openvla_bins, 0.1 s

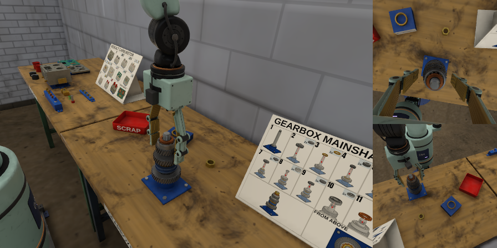R -63 75 706, -6 87 50, 67 40 -62, 112. Camera 578, 5 -87 -50

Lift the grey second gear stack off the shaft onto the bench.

128 131 130 128 129 129 162
